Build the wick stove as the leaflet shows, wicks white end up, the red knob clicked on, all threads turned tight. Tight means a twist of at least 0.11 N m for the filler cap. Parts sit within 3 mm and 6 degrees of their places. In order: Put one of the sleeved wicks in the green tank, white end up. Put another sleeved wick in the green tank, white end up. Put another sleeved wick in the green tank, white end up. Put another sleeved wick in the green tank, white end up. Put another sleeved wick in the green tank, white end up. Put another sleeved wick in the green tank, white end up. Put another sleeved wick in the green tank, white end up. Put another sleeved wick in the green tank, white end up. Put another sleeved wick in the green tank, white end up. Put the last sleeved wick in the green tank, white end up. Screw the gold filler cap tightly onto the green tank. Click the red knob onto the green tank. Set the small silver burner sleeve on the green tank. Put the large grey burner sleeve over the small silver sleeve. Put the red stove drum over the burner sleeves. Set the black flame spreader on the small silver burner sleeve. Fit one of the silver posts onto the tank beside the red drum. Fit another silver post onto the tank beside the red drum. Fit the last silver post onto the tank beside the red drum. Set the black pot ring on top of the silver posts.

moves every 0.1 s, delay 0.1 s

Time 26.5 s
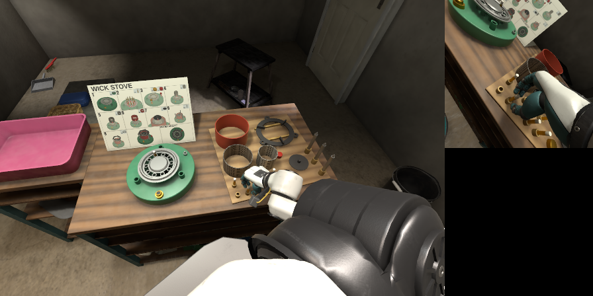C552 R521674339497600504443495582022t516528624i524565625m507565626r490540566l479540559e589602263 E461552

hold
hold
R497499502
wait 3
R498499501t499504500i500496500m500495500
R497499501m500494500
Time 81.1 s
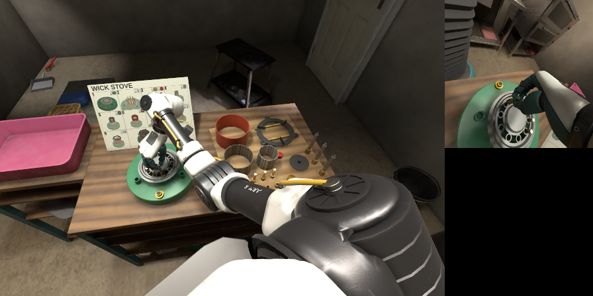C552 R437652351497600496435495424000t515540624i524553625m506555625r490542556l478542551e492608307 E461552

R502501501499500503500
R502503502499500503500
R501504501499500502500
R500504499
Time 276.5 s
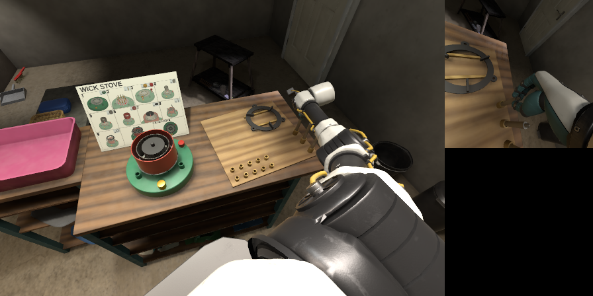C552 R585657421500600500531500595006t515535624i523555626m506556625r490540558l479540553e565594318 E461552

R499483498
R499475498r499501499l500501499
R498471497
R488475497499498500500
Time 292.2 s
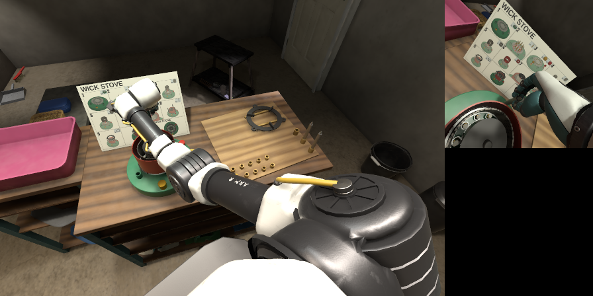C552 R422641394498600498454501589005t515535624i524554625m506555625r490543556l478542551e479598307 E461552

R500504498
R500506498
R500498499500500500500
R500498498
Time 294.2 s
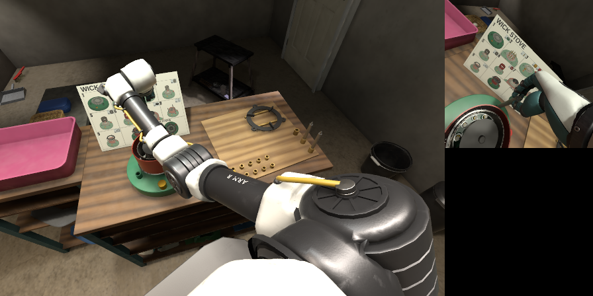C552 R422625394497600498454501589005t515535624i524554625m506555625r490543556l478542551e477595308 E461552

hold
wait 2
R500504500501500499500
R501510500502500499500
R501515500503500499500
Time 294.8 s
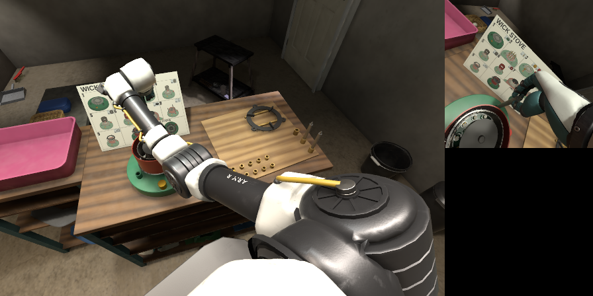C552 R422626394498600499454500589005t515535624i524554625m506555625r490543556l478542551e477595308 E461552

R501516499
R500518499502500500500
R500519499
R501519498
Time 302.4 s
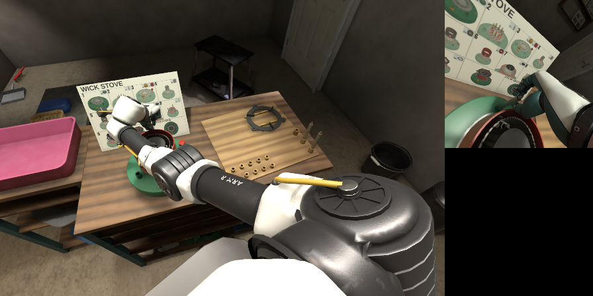C552 R422647395503600507499493600011t516534623i524559625m507560625r490543556l478542551e472592306 E461552

R500481497t499487501i500509500m500507500r500499502l500499501
R500474497t498486501r500498504
R503474499500501500500t499491501i500506500r500497505l501498505
R517479503500504500500t500502500r500499506l500500504
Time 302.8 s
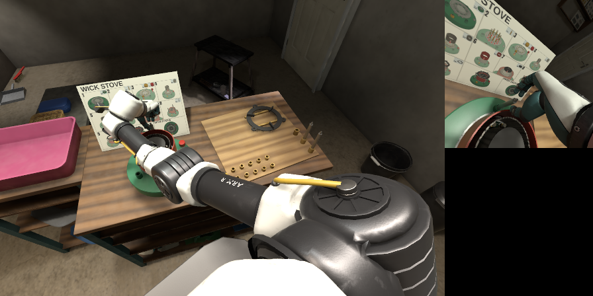C552 R422641395502600507499493600031t515521624i523567625m507566625r490541559l478541553e473593305 E461552

R533487507499507500500t500506500l500499503
R551495511498511499500r500501503l500500502
R561499512498513499500r500500502
R567502511498515500500t500501500r500500502l501500502
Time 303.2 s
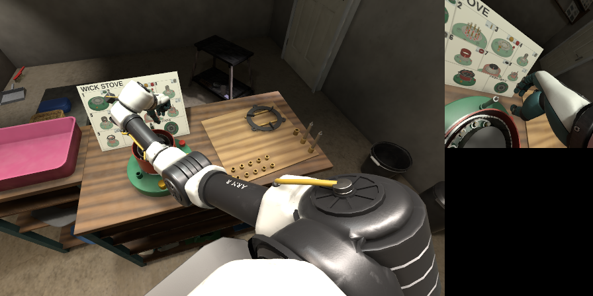C552 R436637399503600505509494599027t515525624i523567625m507567625r490541564l478540557e477597305 E461552

R567503509499514500500
R567503508499514500500
R567503507499514500500l500500501
R567503506499514501500r500499500
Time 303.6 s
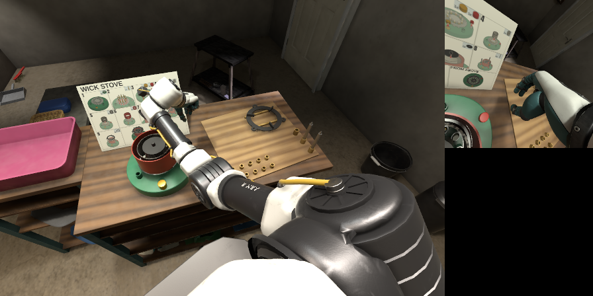C552 R462639402504600503528496596026t515526624i523567625m507567625r490541566l479539559e490606307 E461552

R568503505500514501500
R568503505500514500500
R567503504500513500500
R568503503499513500500
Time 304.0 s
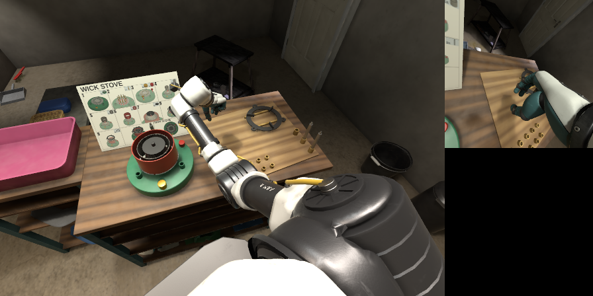C552 R487641405503600502545497589026t515526624i523567625m507567625r490540566l479539559e506612310 E461552

R567502502500512500500
R567502503500512500500
R567502502500512500500
R568502502500512500500
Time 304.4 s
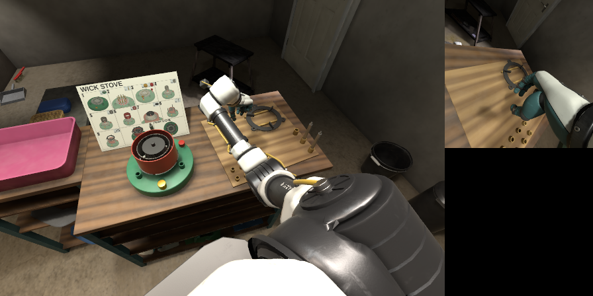C552 R513643406502600501559498581026t515526624i523567625m507567625r490540566l479539559e524614312 E461552

R568502502499512499500
R567501501499511499500
R567501501499511500500
R568501500500511500500
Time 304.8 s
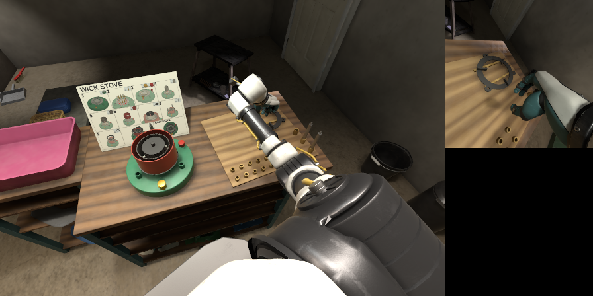C552 R539644408503600500571498571026t515526624i523567625m507567625r490540566l479539559e543610313 E461552

R569500500500512500500
R567499499500512500500
R567499498500512501500
R566499497500512501500
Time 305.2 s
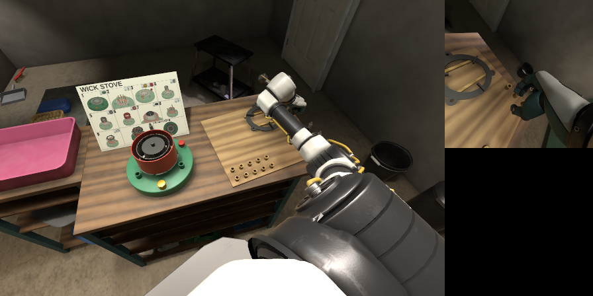C552 R568645408502600499582499557026t515526624i523567625m507567625r490540566l479539559e565600314 E461552

R562499497501511501500
R552501496501509500500
R537504496501507500500
R519503497
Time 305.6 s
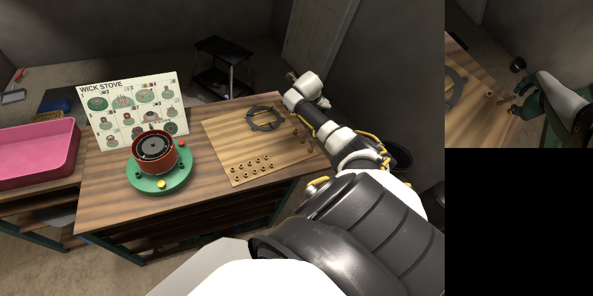C552 R589647407500600500589500546026t515526624i523567625m507567625r490540566l479539559e573592313 E461552

R507500498
hold
hold
hold
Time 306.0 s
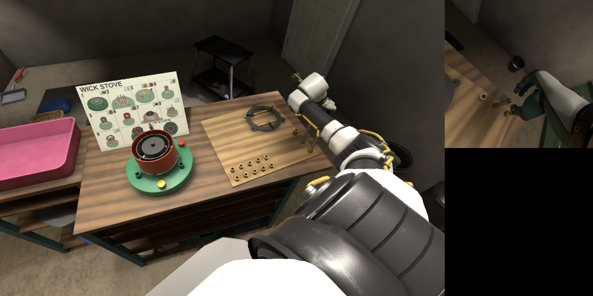C552 R591647407500600500589500545026t515526624i523567625m507567625r490540566l479539559e573592313 E461552

hold
hold
R498498499
R497498499
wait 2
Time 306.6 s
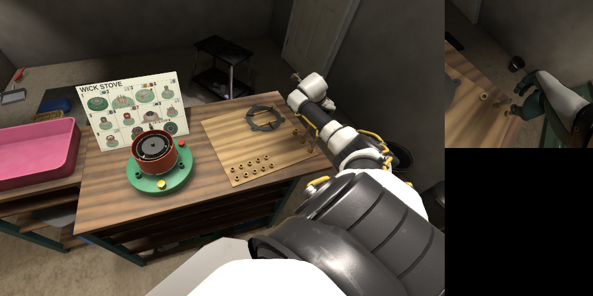C552 R590647407501600500589500545026t515526624i523567625m507567625r490540566l479539559e573592313 E461552

hold
R499505499
R499512499500500501500
R499517499
R499516499
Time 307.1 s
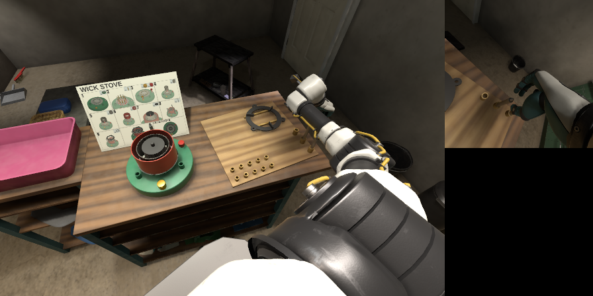C552 R590650407500600500589500545026t515526624i523567625m507567625r490540566l479539559e571594314 E461552

R499515499
R499513499
R499508499
R499502498
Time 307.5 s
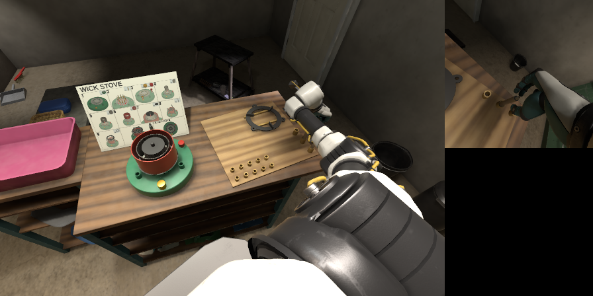C552 R590656407499600500589501545026t515526624i523567625m507567625r490540566l479539559e567597314 E461552

hold
Rt500505500i500495500m500495500
hold
Rt500505500i500495500m500495500
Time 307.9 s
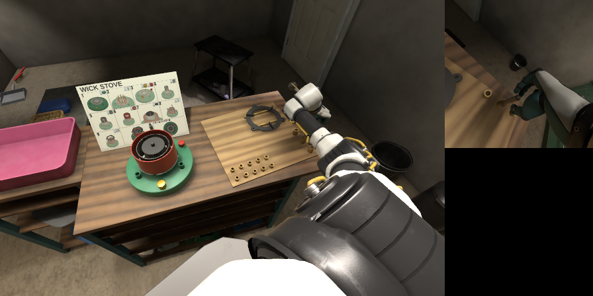C552 R590657407500600500589501545024t515527624i524566626m507566625r490540566l479539559e566598314 E461552

Rt500504500i500495500m500495500
Rt500504500i500495500m500495500
Rt500504500i500494500m500495500
Rt500504500i500494500m500495500
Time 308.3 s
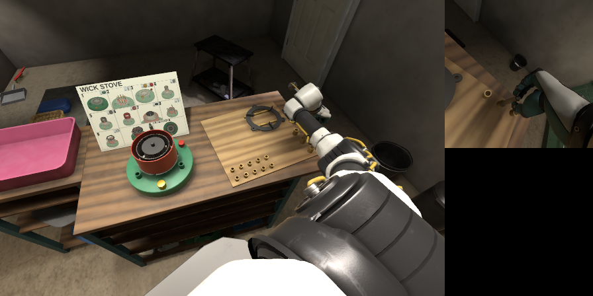C552 R590657407500600500589500545011t515533624i524559626m507559625r490540566l479539559e566598314 E461552

Rt500501500i500497500m500499500
Rt501506498i499498499m499498499
Rt501511497i499497498m499497498r500500498l500500498
Rt501513495i499495497m499495497r500500497l501500497
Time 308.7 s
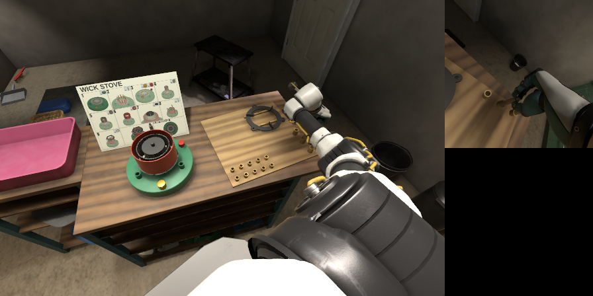C552 R590657407500600500589500545007t515534625i524556626m506557626r490540566l479539559e566598314 E461552

Rt501511496i499494497r500500497
Rt501511497i498492498m500494498r500500497l501501498
Ri498492498m500495498r500500497l500500498
Rt501511497r500500497l500500498
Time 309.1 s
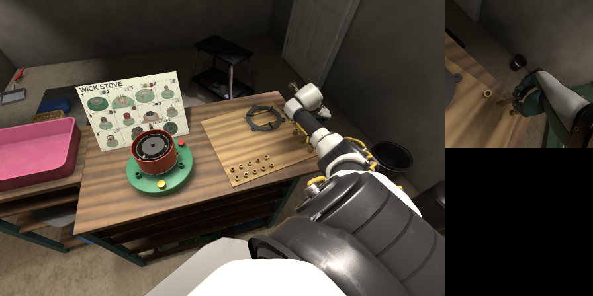C552 R590658407500600500589500545006t515536624i524557626m506556625r490540562l479540556e566598314 E461552

hold
Rr500501497l500501498
hold
hold
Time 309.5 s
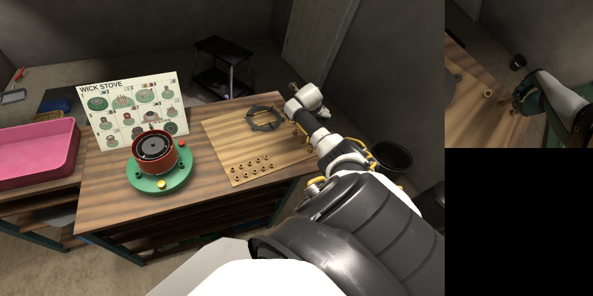C552 R590657407500600500589500545005t515536624i524556626m506556625r490540558l479541553e566598314 E461552

Rr500501498l500501498
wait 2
R499488498r499502499
R499478498
R499470498
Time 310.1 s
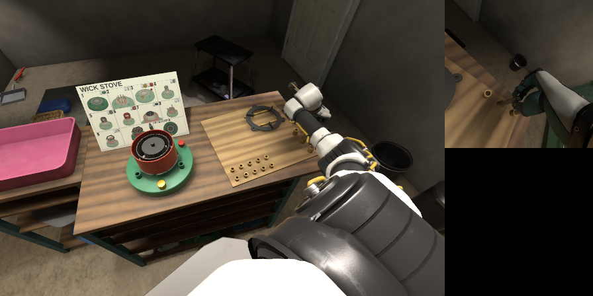C552 R590655407500600500589500545005t515536624i524556626m506556625r490542556l478542551e569596314 E461552

R494471498500498500500
R478478498499492499500
R458486498498486499500
R442491496497481499500
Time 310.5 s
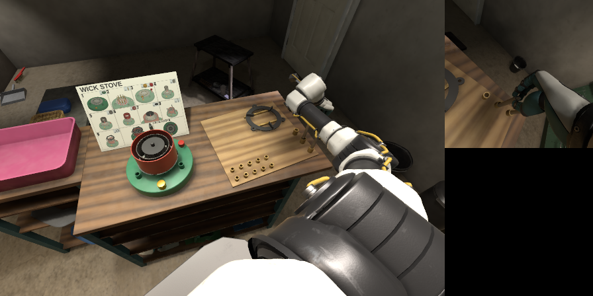C552 R587647407500600500587500549005t515536624i524556626m506556625r490543556l478542551e573593313 E461552

R434492494497478499500
R432493491497476499500
R432493489498476499500
R432491487499476500500
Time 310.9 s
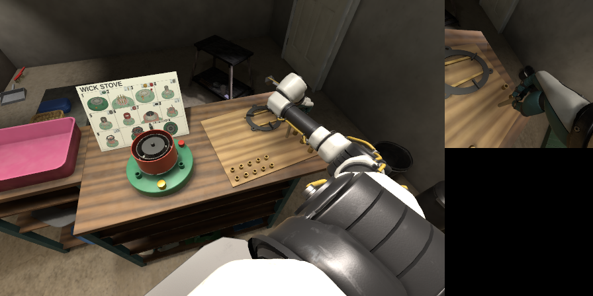C552 R561644405503600496568501574005t515536624i524556626m506556625r490543556l478542551e569600310 E461552

R433490484499476501500
R434489482500475501500
R434488479500475501500
R435487478500476501500
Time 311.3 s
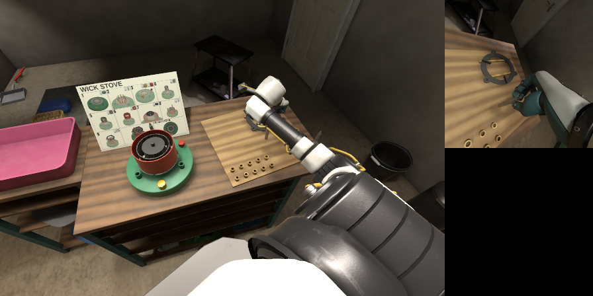C552 R539641400504600496545501589005t515536624i524556626m506556625r490543556l478542551e563606308 E461552

R435486477500476502500
R436486476500475502500
R436485475500475502500t500511496i498492497m500496499
R437485474500475501500
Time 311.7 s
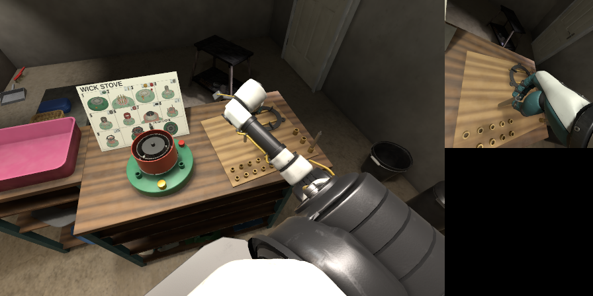C552 R515637391503600498514501599005t515536624i524556626m506556625r490543556l478542551e552615304 E461552

R437485474500476501500
R437485474500475501500
R437484473499475502500
R438484473499475502500
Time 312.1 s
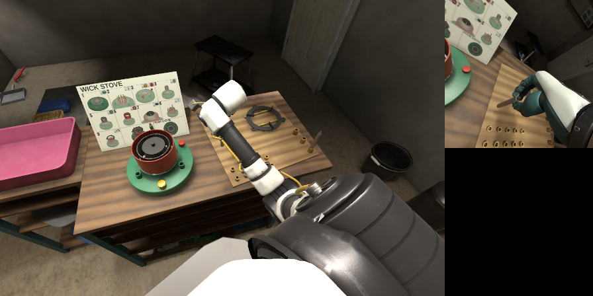C552 R491632382503600499481501598005t514536624i523556626m506556626r490543556l478542551e532622300 E461552

R439484473500475502500
R440484473500476501500
R443485473500477501500
R452489476500481501500
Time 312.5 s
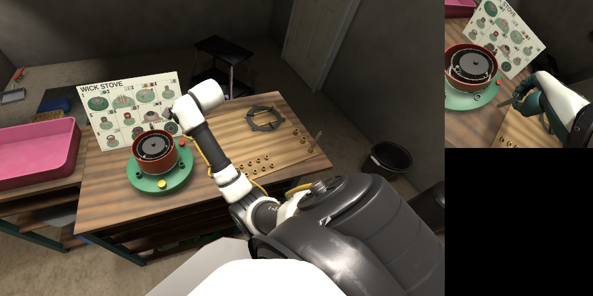C552 R468626372501600500450501587005t514536624i523556626m506556626r490543556l478542551e511623295 E461552

R465494482501485501500
R481497489
hold
hold
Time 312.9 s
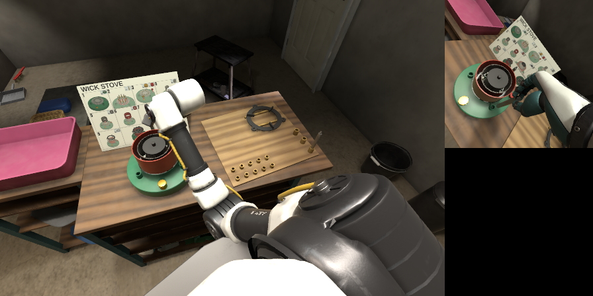C552 R453624365501600500434500575005t514536624i523556626m506556626r490543556l478542551e498621290 E461552

hold
hold
R499499498500499500500
hold
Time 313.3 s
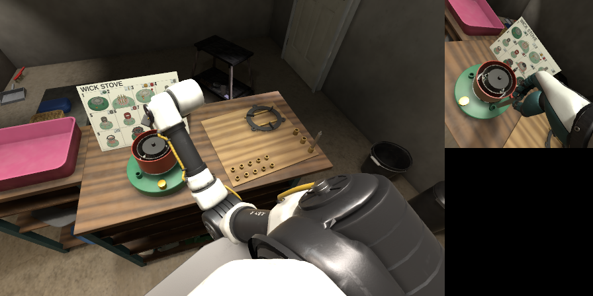C552 R453624365500600500434500575005t514536624i523556626m506556626r490543556l478542551e497621290 E461552

hold
Rm500495497
hold
hold
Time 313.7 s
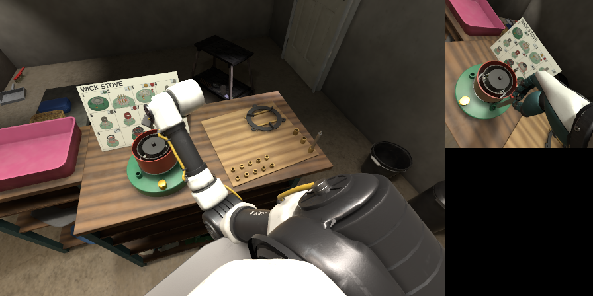C552 R453624365500600500433500574005t514536624i523556626m506556625r490543556l478542551e498621290 E461552

R501498499
hold
hold
hold
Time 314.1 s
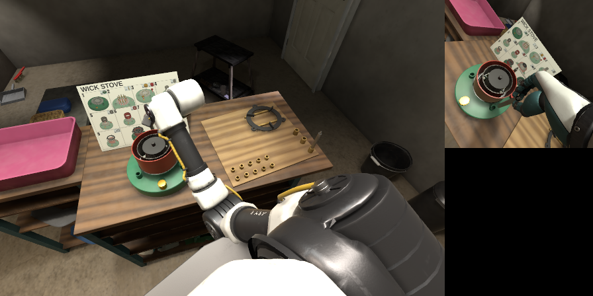C552 R453624365500600500433500574005t514536624i523556626m506556625r490543556l478542551e498621290 E461552

R500506498500500501500
R501515498
R501523498500500501500
R501524499500500501500
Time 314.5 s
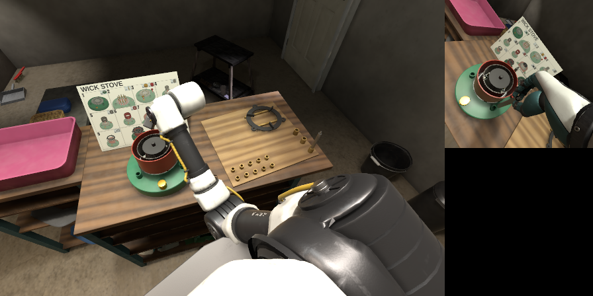C552 R453628365499600500433500574005t514536624i523556626m506556625r490543556l478542551e501623288 E461552

R500524498
R500521498
R500513498
hold
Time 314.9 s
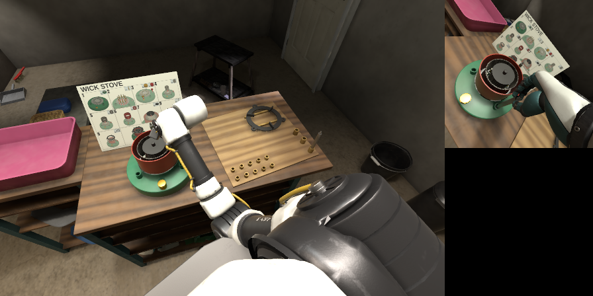C552 R454637365499600500433499574005t514536624i523556626m506556625r490543556l478542551e504625285 E461552

Rt502511497i499491497
R499499499
hold
hold
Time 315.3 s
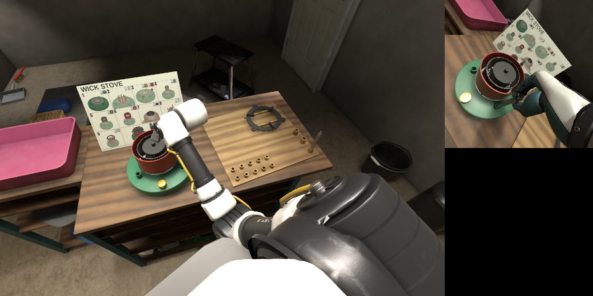C552 R454638365499600500433499574005t514535624i524555626m506556625r490543556l478542551e504625285 E461552

hold
hold
R500500498
R499502498501500501500
R499504498
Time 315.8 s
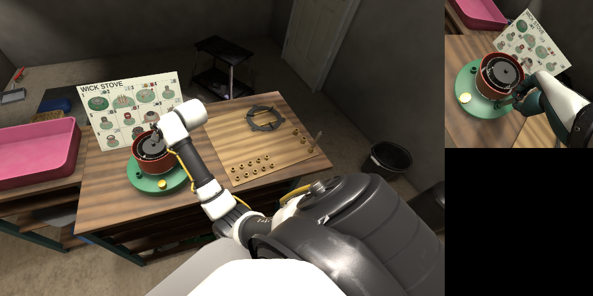C552 R453638365498600500433499574005t514535624i524555626m506556625r490543556l478542551e504625285 E461552

R499504498
R500503499
R500504499
R500504499
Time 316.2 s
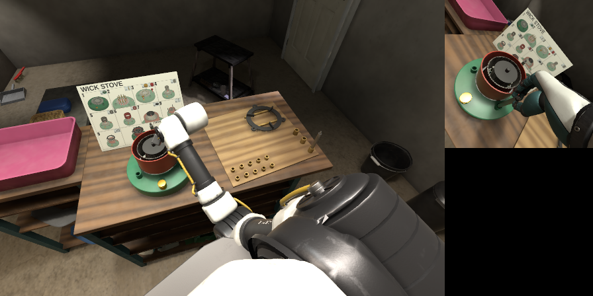C552 R453641365498600501433498574005t514535624i524555626m506556625r490543556l478542551e505625284 E461552

R500504499t503512496m500496498
R499504499
R500504499
R500504498
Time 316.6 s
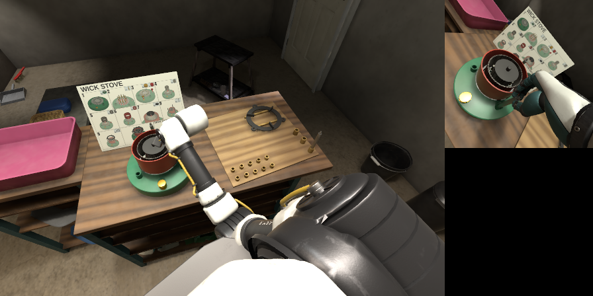C552 R453643365498600501433498574005t515535624i525555626m506556625r490543556l478542551e505626284 E461552

R500504498
R499504498
R499504499
R500504499
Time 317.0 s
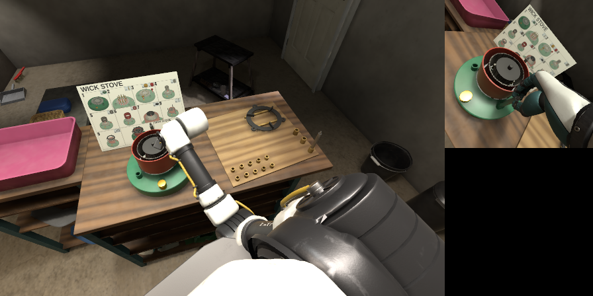C552 R453645365498600500433498574005t515535624i525555626m506556625r490543556l478542551e506626283 E461552

R500504499
R500502499
hold
hold
Rt501506498i498496498m500498499
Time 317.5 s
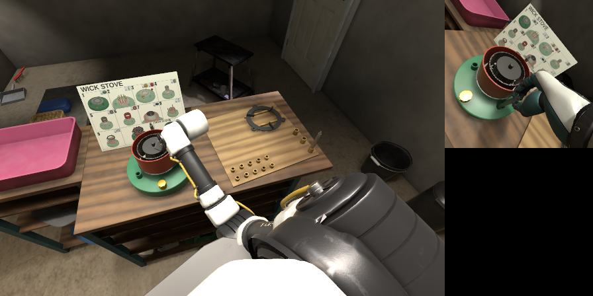C552 R453646365498600501433498574006t515535624i524556626m506556625r490543556l478542551e506626283 E461552

Rt500501500i500499500m500499500
Rt500498500i500502500m500502500
Rt500496500i500504500m500504500
Rt500496500i500505500m500505500
hold
R499499499t500501500
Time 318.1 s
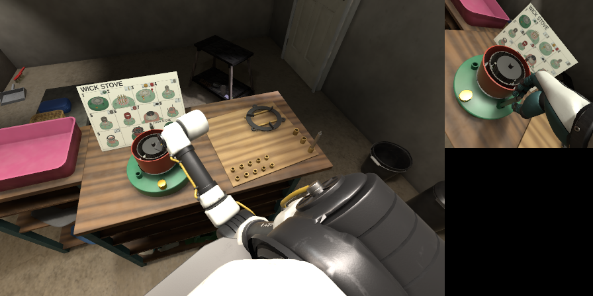C552 R453647365498600501433498574014t514531624i524558625m506560625r490543556l478542551e506626282 E461552

Ri501503501
R499494499t500501500i501504501
R499485499
R500476500500501500500t500495500i500512500m500506500r500499502l500500502
R501473500i499510499r500498506l500499504
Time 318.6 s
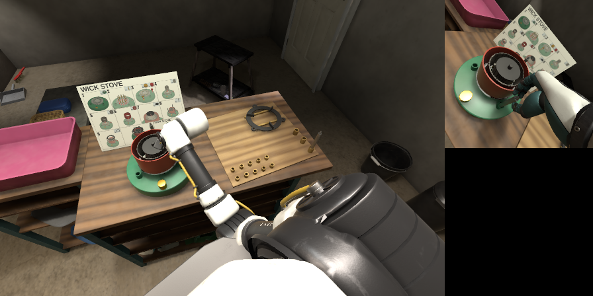C552 R453644365498600501433498574016t514531624i525562626m506562625r490543556l478542551e506626283 E461552

R511477504500506499500i499504499r500499504l501497504
R526484511500514499500t501498500i499499500r500499503l501498505
R543492518500522499500i500498500r500498504l500500503
R556498522500528499500l500500503
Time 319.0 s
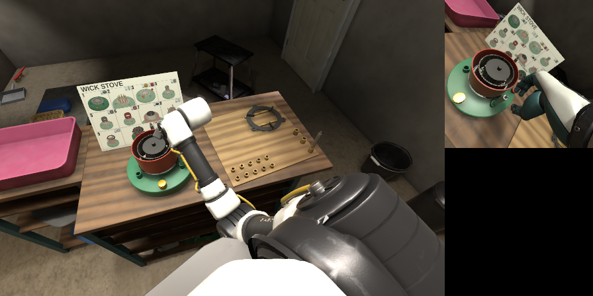C552 R460636368498600501442498582026t515527624i524568625m506567625r490541561l479539557e507625286 E461552

R562501522499531499500i500499500r500500502
R565503521499533499500r500500502
R565504519500533498500r500501502l501500501
R565505518500533498500
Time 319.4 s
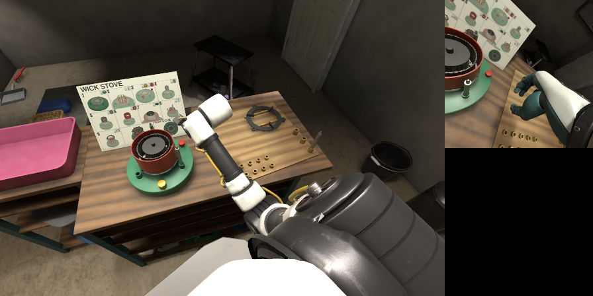C552 R483638377499600500480500598026t515526624i524567625m506567625r490539565l478539559e523626291 E461552

R565506517499532498500
R566506517499532498500
R567506516499532498500
R566507515500532498500
